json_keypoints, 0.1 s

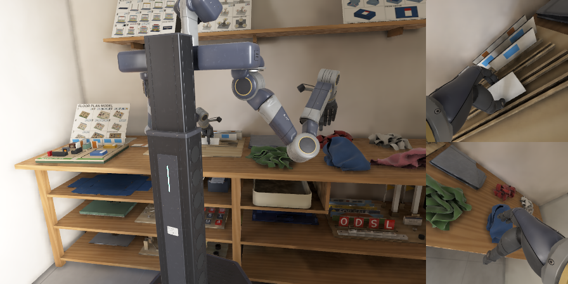R 352 -462 223, 0 0 -100, 100 0 0, 96, tips 15 -12 123, 21 106 124, 4 106 125, -13 107 122, -28 104 102. L 605 212 33, 9 2 -100, -97 -22 -10, 35, tips 15 -23 124, 23 -72 125, 6 -73 124, -10 -40 61, -21 -39 55. Base. Camera -894 -515 477, 87 41 -26, 42 -91 -3
{"right": {"points": [351.8, -462.5, 342.9, 293.5, -462.4, 223.0, 409.5, -462.4, 222.8], "thumb": [15.0, -12.1, 123.1], "index": [21.1, 105.7, 124.2], "middle": [4.0, 106.3, 125.3], "ring": [-12.5, 106.7, 121.6], "little": [-28.1, 104.4, 102.2]}, "left": {"points": [593.9, 209.4, 152.1, 578.5, 205.7, 30.0, 631.8, 217.8, 35.2], "thumb": [15.2, -22.8, 123.8], "index": [23.4, -72.3, 125.0], "middle": [6.4, -73.1, 124.4], "ring": [-9.7, -40.2, 60.8], "little": [-20.9, -39.3, 55.1]}, "base": [0.0, 0.0, 0.000]}

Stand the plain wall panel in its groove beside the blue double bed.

{"right": {"points": [351.8, -462.3, 342.8, 293.6, -462.4, 223.0, 409.6, -462.4, 222.7]}, "left": {"points": [592.0, 208.5, 151.4, 579.6, 206.1, 29.5, 628.3, 217.4, 34.6], "thumb": [15.2, -26.4, 123.4], "index": [23.4, -70.6, 124.9], "middle": [6.4, -71.1, 124.4], "ring": [-9.7, -41.2, 59.0], "little": [-20.7, -39.8, 53.8]}}
